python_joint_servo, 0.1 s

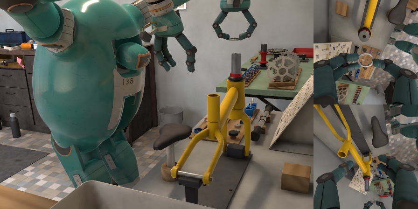R joints 105 83 -70 127 111 -71 -92, 384 -146 361, 12 33 -94, -94 34 0, 58, tips 0 -38 145, 12 37 147, -12 37 147. L joints 122 60 -85 98 -65 92 -101, 452 127 393, -1 2 -100, -96 -27 1, 28, tips 0 24 129, 12 -22 131, -12 -21 131. Torso joints 463. Base. Camera 743 -920 522, -47 83 -30, 88 47 -6
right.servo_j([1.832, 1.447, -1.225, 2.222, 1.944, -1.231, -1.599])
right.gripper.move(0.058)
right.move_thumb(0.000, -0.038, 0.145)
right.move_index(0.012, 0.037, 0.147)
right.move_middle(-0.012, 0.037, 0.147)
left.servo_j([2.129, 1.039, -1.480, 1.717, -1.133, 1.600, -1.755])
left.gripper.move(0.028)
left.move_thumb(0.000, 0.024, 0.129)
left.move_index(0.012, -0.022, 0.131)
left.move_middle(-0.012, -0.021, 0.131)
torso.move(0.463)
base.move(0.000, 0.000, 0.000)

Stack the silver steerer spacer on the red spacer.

right.servo_j([1.835, 1.448, -1.223, 2.223, 1.945, -1.232, -1.598])
right.move_thumb(0.000, -0.037, 0.145)
left.servo_j([2.118, 0.943, -1.490, 1.647, -1.149, 1.560, -1.833])
left.gripper.move(0.013)
left.move_thumb(0.000, 0.018, 0.127)
left.move_index(0.012, -0.017, 0.129)
left.move_middle(-0.012, -0.017, 0.129)
